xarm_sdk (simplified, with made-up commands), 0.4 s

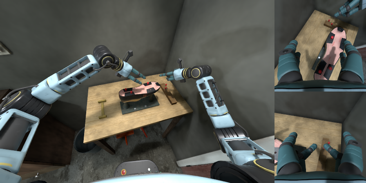R 627 -275 186, 71 31 -63, 40 -92 0, 112, tips 19 -67 131, 19 66 131, -19 17 131, -19 -17 131. L 566 -24 255, 40 -53 -74, -79 -61 0, 112, tips 19 66 131, 19 -66 131, -19 -66 131, -19 65 131. Base. Head -5 49. Camera 132 -7 598, 66 -5 -75, -8 -100 0
right.set_servo_cartesian([626.6, -275.2, 186.3, 179.7, -50.9, 23.6])
right.set_gripper_position(850)
right.move_thumb(18.5, -66.6, 130.8)
right.move_index(18.6, 66.0, 131.1)
right.move_middle(-18.6, 16.9, 130.6)
right.move_ring(-18.6, -16.8, 130.8)
left.set_servo_cartesian([565.6, -24.1, 254.8, 179.7, -41.9, -52.4])
left.set_gripper_position(850)
left.move_thumb(18.8, 66.3, 130.9)
left.move_index(18.6, -66.0, 131.3)
left.move_middle(-18.6, -65.8, 131.1)
left.move_ring(-18.6, 65.3, 131.4)
base.move(0.0, 0.0, 0.0)
head.move(-4.7, 48.6)

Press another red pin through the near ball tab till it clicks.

right.set_servo_cartesian([651.2, -290.7, 87.6, 179.8, -51.0, 15.2])
right.set_gripper_position(848)
right.move_thumb(18.6, -66.1, 131.8)
right.move_index(18.6, 65.7, 131.0)
right.move_middle(-18.6, 16.8, 130.5)
left.set_servo_cartesian([564.8, -23.7, 254.6, 179.6, -41.8, -52.4])
left.move_thumb(18.6, 65.9, 131.1)
left.move_middle(-18.6, -66.4, 131.0)
left.move_ring(-18.6, 65.4, 131.8)
